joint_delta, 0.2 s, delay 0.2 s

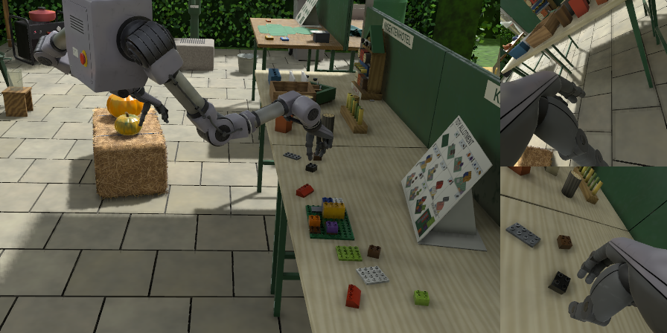R joints 32 -2 71 10 -69 -18, 655 -222 75, 0 0 -100, 95 31 0, 38, tips 15 20 124, 23 73 125, 5 73 125, -11 40 67, -27 38 59. L joints -39 59 111 24 -30 37, 344 484 26, 0 0 -100, -100 0 0, 96, tips 15 12 123, 26 -105 124, 5 -106 125, -16 -106 122, -40 -102 103. Torso joints 490. Base. Camera -544 -1597 819, 51 76 -40, 84 -54 4

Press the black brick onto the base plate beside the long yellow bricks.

R535478406509549450499t500499500i500500500m500500500r500500500l500500500 L500501500501501500500
